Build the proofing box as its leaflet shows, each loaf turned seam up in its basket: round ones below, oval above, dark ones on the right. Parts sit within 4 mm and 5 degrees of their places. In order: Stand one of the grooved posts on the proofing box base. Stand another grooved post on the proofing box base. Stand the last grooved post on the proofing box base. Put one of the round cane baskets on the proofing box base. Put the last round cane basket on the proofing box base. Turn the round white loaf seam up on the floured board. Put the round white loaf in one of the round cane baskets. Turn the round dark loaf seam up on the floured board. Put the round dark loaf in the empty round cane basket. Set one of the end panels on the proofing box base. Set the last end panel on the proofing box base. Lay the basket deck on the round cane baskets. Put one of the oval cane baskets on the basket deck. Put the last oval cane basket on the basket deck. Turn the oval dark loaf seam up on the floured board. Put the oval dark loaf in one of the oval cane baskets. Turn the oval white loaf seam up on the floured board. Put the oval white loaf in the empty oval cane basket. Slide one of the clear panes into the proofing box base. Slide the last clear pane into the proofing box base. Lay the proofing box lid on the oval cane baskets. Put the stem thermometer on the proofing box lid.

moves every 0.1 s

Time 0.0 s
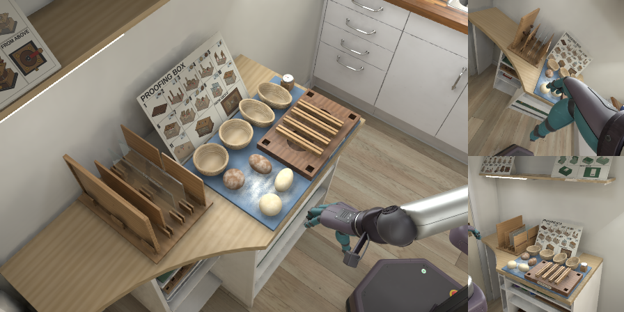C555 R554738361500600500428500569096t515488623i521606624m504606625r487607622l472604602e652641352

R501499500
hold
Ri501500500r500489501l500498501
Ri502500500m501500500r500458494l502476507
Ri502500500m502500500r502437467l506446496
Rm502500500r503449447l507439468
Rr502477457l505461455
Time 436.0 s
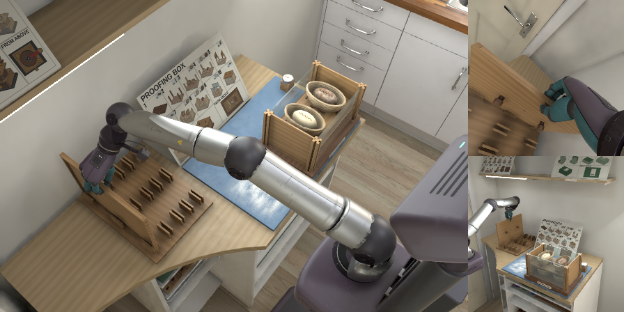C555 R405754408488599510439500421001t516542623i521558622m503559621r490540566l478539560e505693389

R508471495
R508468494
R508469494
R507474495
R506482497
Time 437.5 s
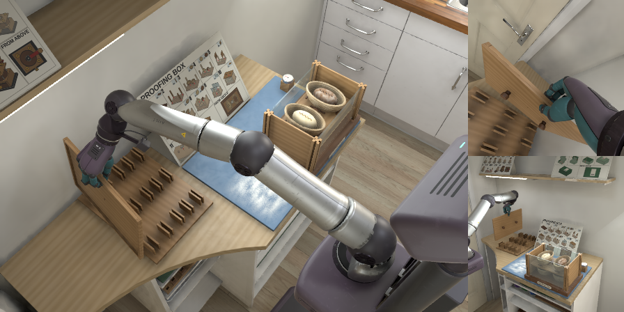C555 R408741406488599509439500421000t517542624i521558622m503556620r490540566l478539560e509685387

hold
hold
hold
R508490498501501501500
R515482496502501501500
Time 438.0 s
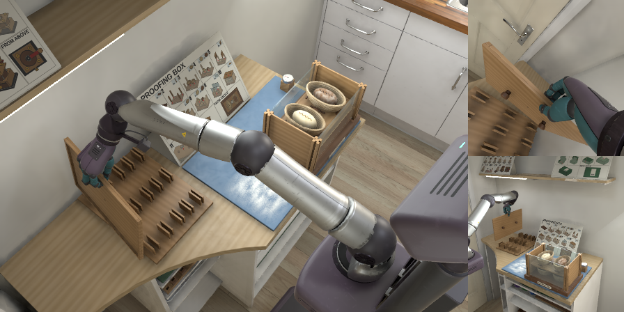C555 R409741406488599510438500421000t517542624i521558622m503556620r490540566l478539560e509684387

R528474493505500502500e526458487
R541471491508500503500e538445481
R551472490510500503500e548440476
R557473490511500503500
R559474492512500503500
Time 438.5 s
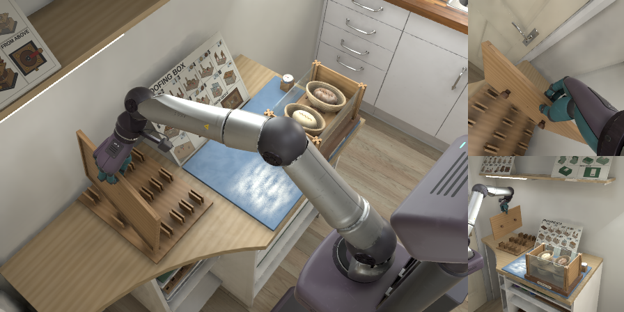C555 R424731403484597520438506422000t517542624i521558622m503556620r490540566l478539560e525663379

R559475494512499504500
R559475496512498504500
R559475499512497504500
R559475502512495504500
R559475505512494504500
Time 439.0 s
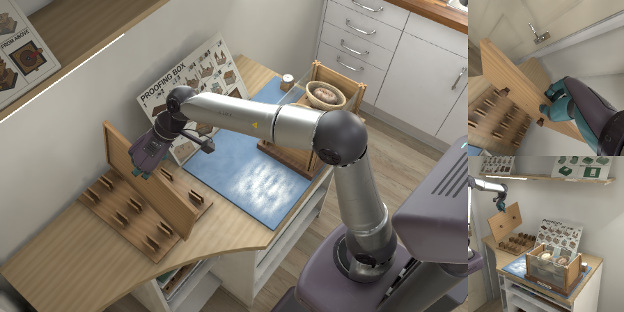C555 R447721403477591535440515422000t517542624i521558622m503556620r490540566l478539560e548647368

R559475508512492504500
R558475512512490505500
R557475516511488505500
R555476519511486505500
R554477523511485504500
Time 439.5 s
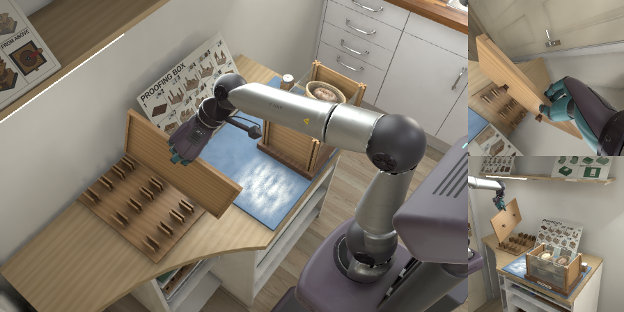C555 R467712408466583545448524418000t517542624i521558622m503556620r490540566l478539560e569642360

R552478526510484504500
R551479528510484504500
R550480529511484504500
R549481530512484504500
R549481531512484504500
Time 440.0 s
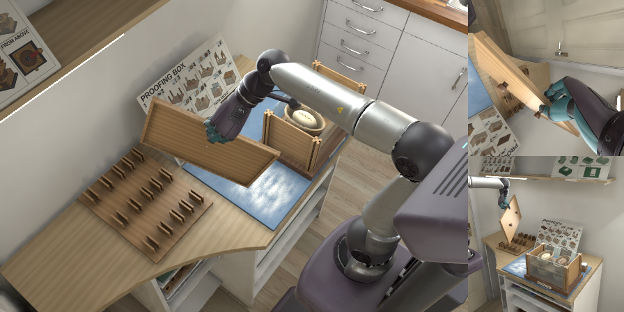C555 R489703421450572547468535412000t517542624i521558622m503557620r490540566l478539560e578641356

R549482532513485504500
R548483533513485503500
R548485534514486503500
R547486535515487503500
R546486535516487503500
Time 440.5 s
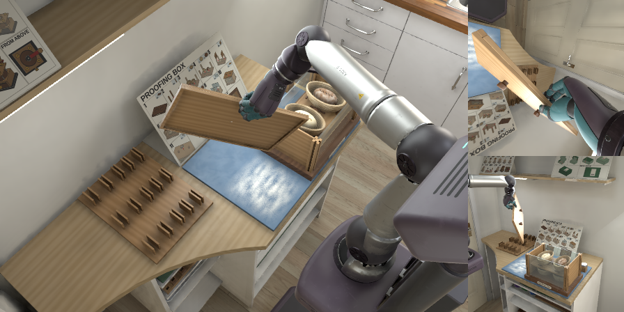C555 R506697434437562547483549414000t517542624i521558622m503557620r490540566l478539560e579641355

R546487535516488503500
R546488536516488503500
R546490538516488502500
R545492540516488501500
R544495542516488499500
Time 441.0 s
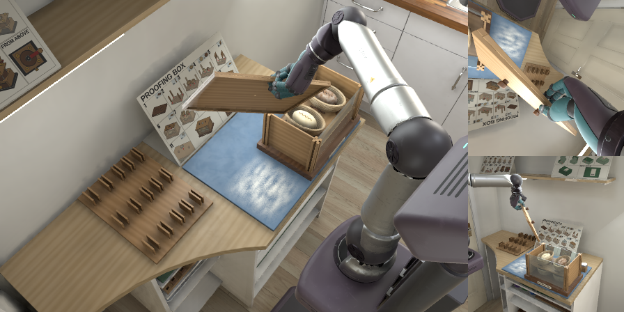C555 R525691451426548547496567426000t517542624i521558622m503557620r490540566l478539560e575641359

R543498544515487497500
R541501546514487495500
R539505548512487493500i499490496
R536508549511488491500
R533511549510489488500
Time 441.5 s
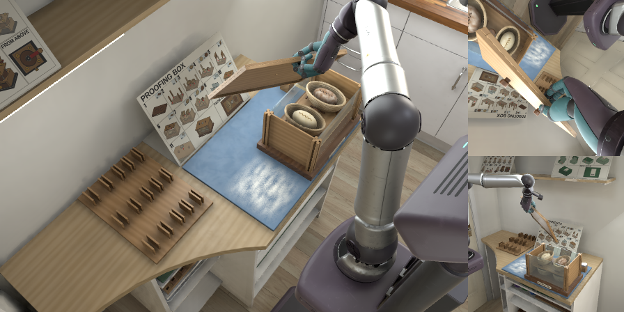C555 R541692470421545541514579441000t518542624i520559622m503557620r490540566l478539560e567644376

R530513548509489487500
R527516547508490485500
R524518546507491484500
R521519544506491483500
R520520542505491483500
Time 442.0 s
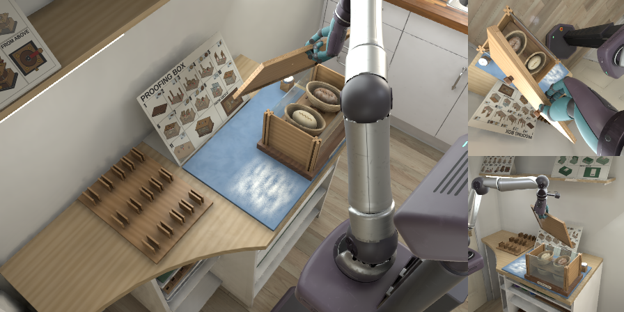C555 R551700490426558535540579453000t519543624i520560622m503556620r490540566l478539560e562652396

R519523540505492484500
R517525537505493485500
R514525526504495489500
R510523514503497493500
R506515504
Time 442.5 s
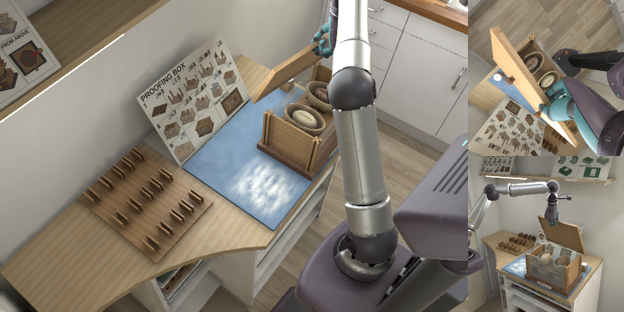C555 R558711504435569531558572462000t519543623i520560623m503556620r490540566l478539560e560661409

hold
hold
hold
hold
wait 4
R499499497
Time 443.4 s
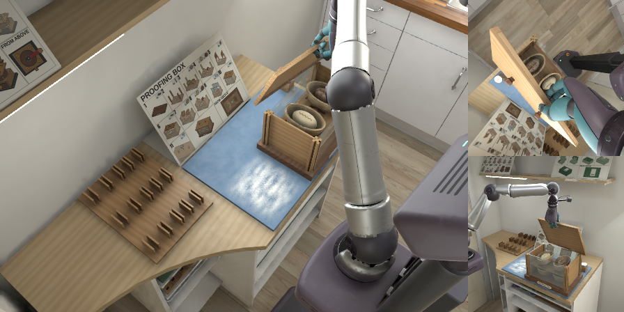C555 R558713505436570532559571463000t519543623i520560622m503556620r490540566l478539560e559661409

hold
hold
hold
hold
R501498498501498501500
R501498498500497501500
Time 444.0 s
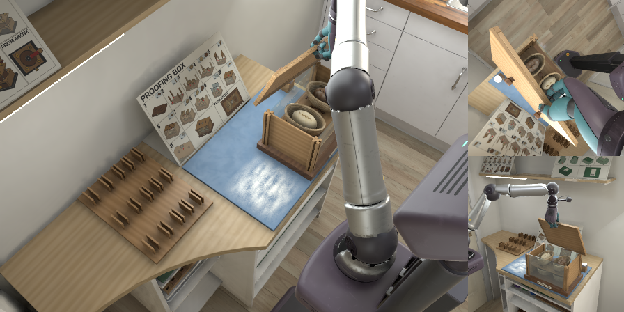C555 R558713504436570532559571463000t519543623i520560622m503556620r490540566l478539560e559661408

R502499498500496501500
R501499499500496501500
R501500499500496501500
R501500499500496501500
R501500499500496502500
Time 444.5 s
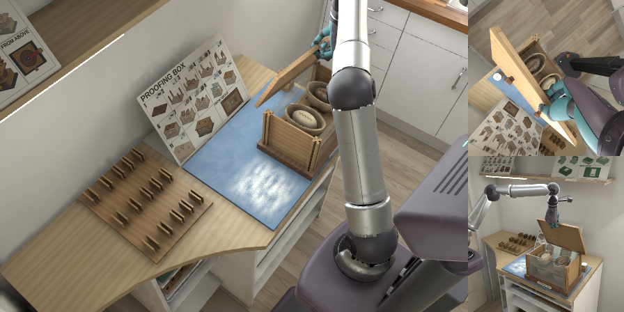C555 R558713504434569528561572466000t519543623i520560622m503556620r490540566l478539560e560662409

R501500499500496502500
R502500499499496502500
R501500499499496501500
R501500499499496501500
R501500499500496501500
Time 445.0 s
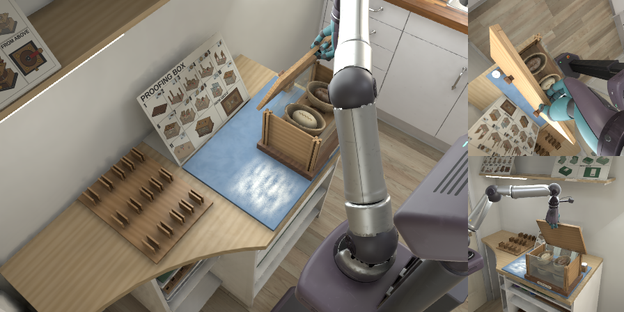C555 R558714504431569523562572468000t519543623i520560622m503556620r490540566l478539560e561663411

R501500499500496502500
R502500499500496502500
R502500499500496502500
R502501499500496502500
R501501499500496501500
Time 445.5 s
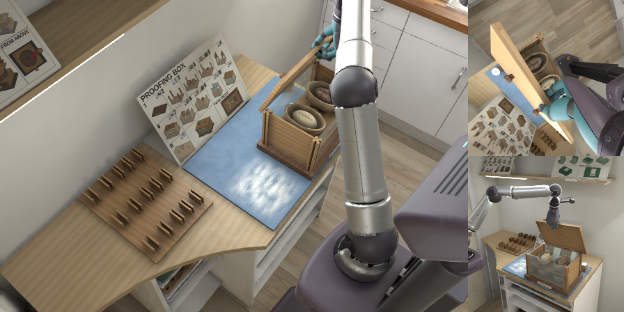C555 R559714504429568519562573471000t519543623i520560622m503556620r490540566l478539560e562663412

R500501500499496501500
R500500500
hold
hold
hold
hold
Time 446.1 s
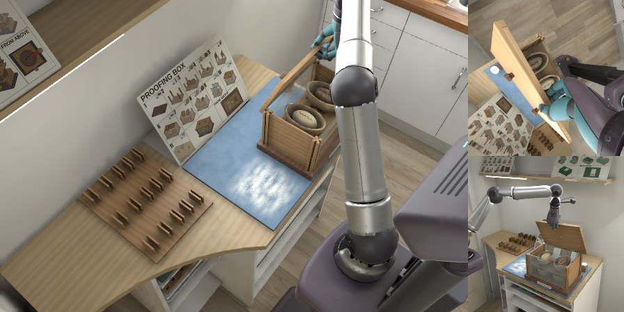C555 R559715504428568516563573473000t519543623i520560622m503556620r490540566l478539560e563664413

R501496499
R501491499
R501487499
R500485498
R499484499501500501500
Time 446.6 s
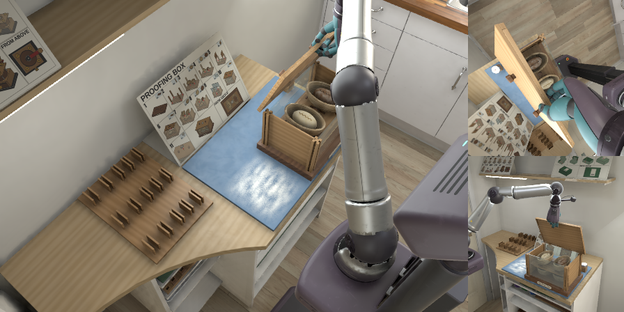C555 R559711504428568516563573472000t520544623i520561623m503556620r490540566l478539560e563665414

R498484500
R496484502
R495485503
R495489502
hold
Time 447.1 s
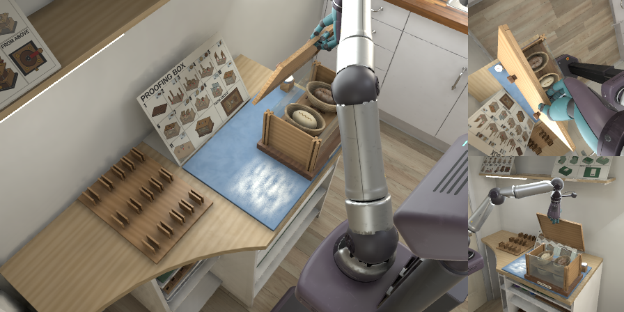C555 R557706506428568516563573473000t520544623i520561623m503556619r490540566l478539560e564666415

hold
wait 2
R501498498
hold
hold
R501499498501499501500
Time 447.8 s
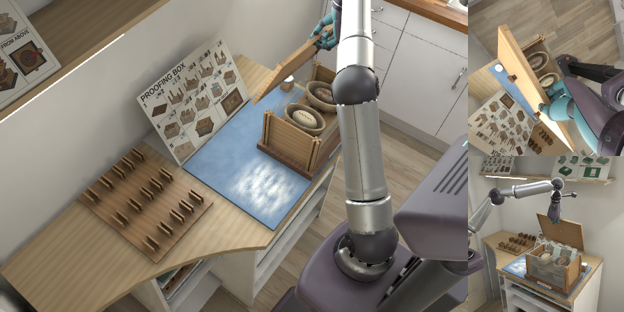C555 R557706506428568516563573473000t520544623i520561623m503556619r490540566l478539560e564666416

R501501499502498501500
R500502499502497500500
R500503499502497500500
R500503499502497500500
R500504499502497501500
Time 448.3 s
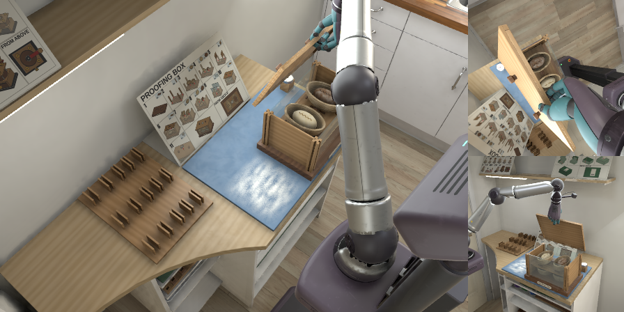C555 R557707506427567515563574476000t520544623i520561623m503556619r490540566l478539560e564666415

R501504499502497501500
R501506499502497501500
R501509498502498500500
R502513497
R502516496501499500500
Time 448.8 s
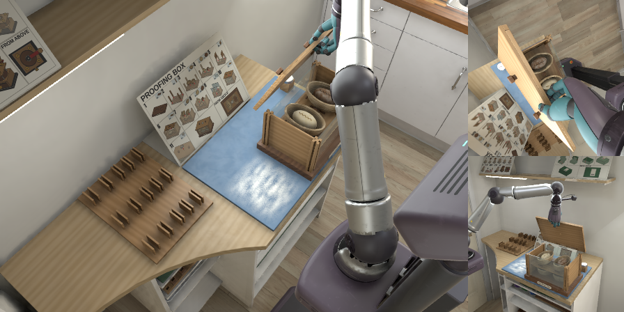C555 R557711506427567514564574480000t520544623i520561623m503556619r490540566l478539560e563665414

R503517496e500497496
R505516495e501496496
R506514494e501496496
Re500497497
R502504496
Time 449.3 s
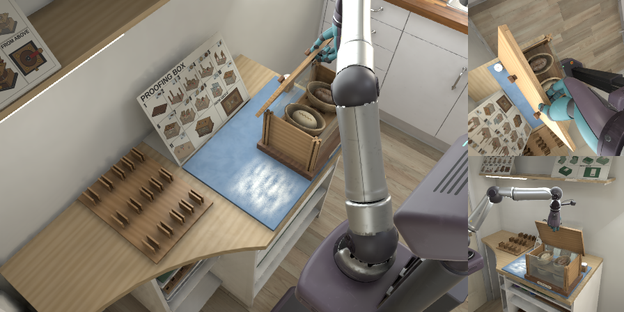C555 R559718505427567513564574481000t520544623i520561623m503556619r490540566l478539560e563664413

hold
hold
R501498498
hold
hold
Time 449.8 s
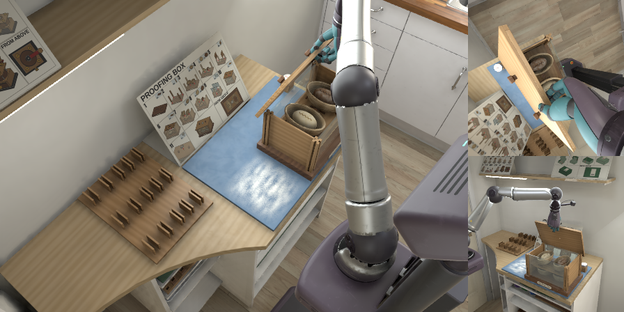C555 R559719505427567513564574481000t520544623i520561623m503556619r490540566l478539560e563664413

R504500496501500501500
R508502492502500501500
R513505488504500504500
R517506485506500506500
R520508483508500509500
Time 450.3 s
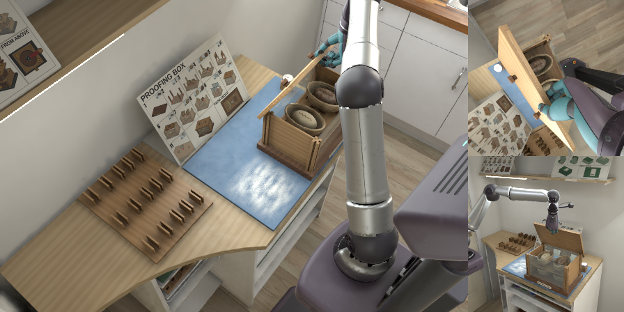C555 R563721502424563516561578484000t520544623i520561623m503556619r490540566l478539560e564661409

R521509481509501510500
R522511480510501510500
R522513480510501510500
R523516480510501511500
R523518480510501511500
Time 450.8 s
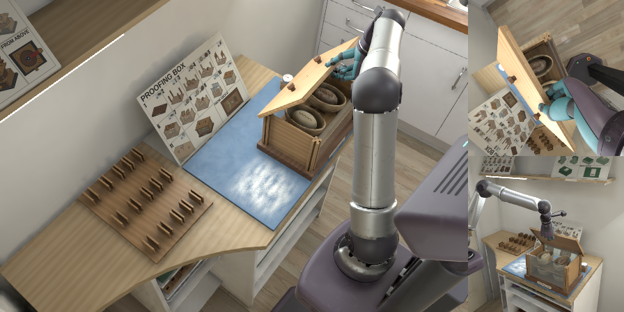C555 R571726495415548524548588494000t520544623i520561623m503556619r490540566l478539560e570654401

R522520480510502511500
R521522481510502510500
R520524482510502510500
R520525483509502511500
R519527484509502511500
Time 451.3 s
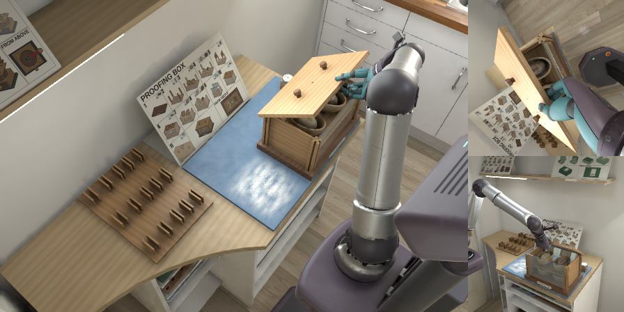C555 R579735489410530531533594506000t520544623i520561623m503556619r490540566l478539560e577652399

R518529485509502511500
R515530485509502511500
R514530486509502510500
R512527488508501509500
R510522491507501507500
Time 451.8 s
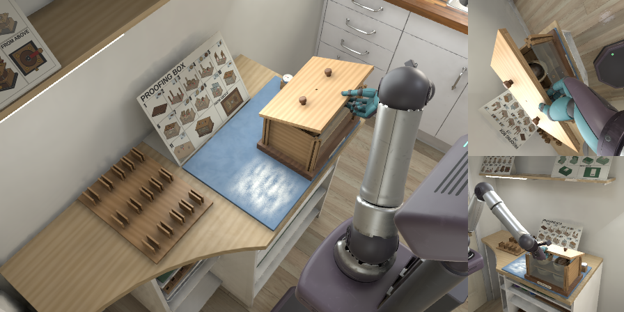C555 R585745484408514536520597516000t520545623i520561623m503556620r490540566l478539560e585656404

R506514494504501505500
hold
hold
hold
hold
R502504497501500502500
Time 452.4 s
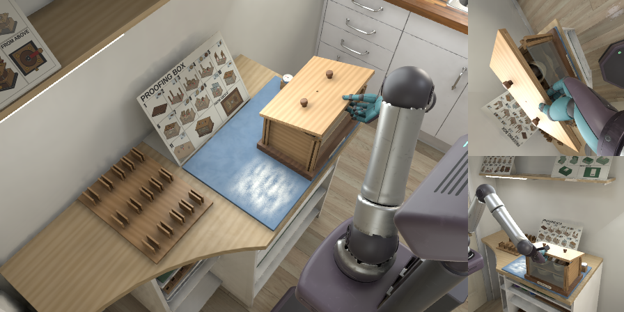C555 R586749483407508537516597519000t520545623i520561623m503556620r490540566l478539560e587658406

R502510497503501504500
R502515497504501505500
R501517497505501506500
R501516497505501506500
R501514497504501505500e515511508
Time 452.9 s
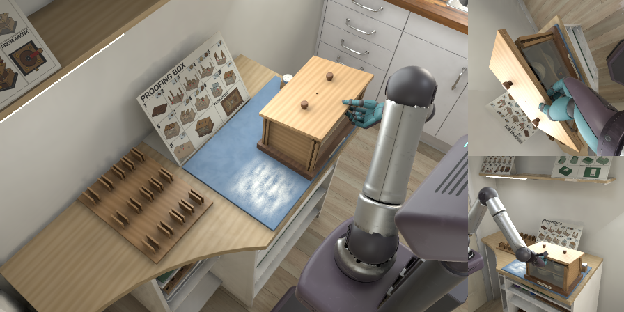C555 R586754483408499538510597524000t520545623i520561623m503556620r490540566l478539560e592661410

R501509498503501503500
hold
R500501498
hold
R499500498499500500500
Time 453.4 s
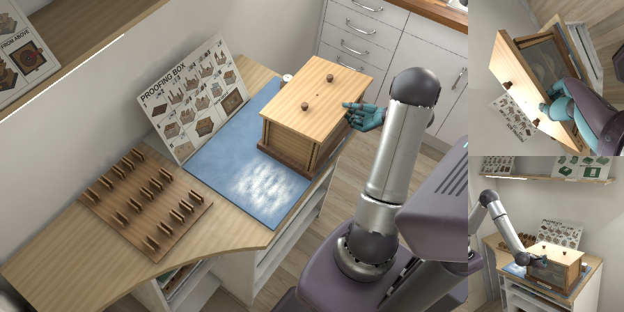C555 R587757483408496539507596527000t520545623i520561623m503556620r490540566l478539560e595663412

R500499499
hold
R500499499
Rt499511495i500494498m501496498
Rt501500500i500499500m500499500
Rt500498500i500502500m500502500
Rt500496500i500504500m499504500
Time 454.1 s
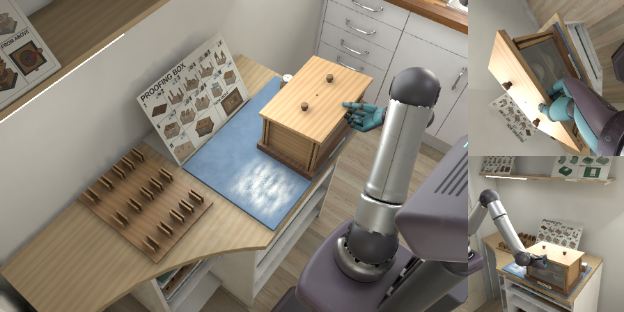C555 R587757483408496539507596526003t520543623i520563623m503559620r490540566l478539560e594663412

Rt498482501i500512501m499512502
Rt497478501i502519502m500520504
Rt496482501i502520502m503521504
Ri503521501m503512503
Rt498496500i504520500m503511503
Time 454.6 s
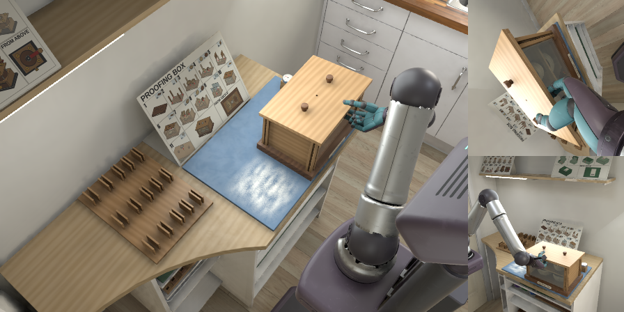C555 R587756482408496539507596526038t516521624i522575625m504574623r490540566l478539560e594663411

Ri505520499m503510503
Ri506522499m504511503
Ri505523499m504511503
R499504503500501500500i504523499m504512503
R499504503499502501500i503524498
R499504502498503501500i503525498m502512502
